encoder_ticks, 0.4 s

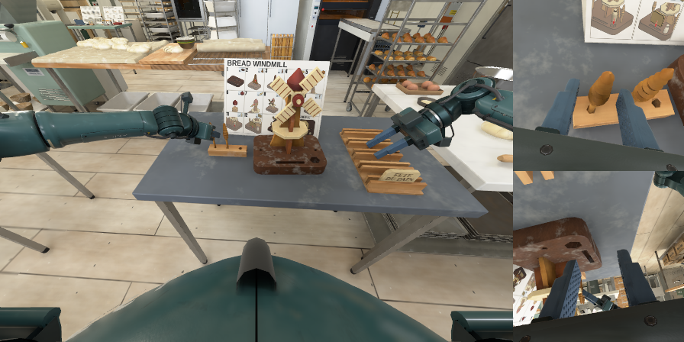R joints 92 65 -95 71 -44 84 93, 499 -344 137, -1 70 -72, -100 0 0, 40. L joints 95 43 -109 94 -128 35 55, 641 165 94, 72 -26 -65, -35 -94 -1, 40. Torso joints 379. Base. Head 0 46. Camera 110 0 448, 69 0 -72, 0 -100 0
3095,2784,971,2854,1547,3009,3103,40,3131,2536,806,3112,594,2452,2671,40,379,0,0,2048,2048,2571

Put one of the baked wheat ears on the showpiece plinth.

3095,2784,971,2853,1547,3009,3103,40,3121,2523,807,3092,593,2444,2668,40,379,0,0,2048,2047,2570
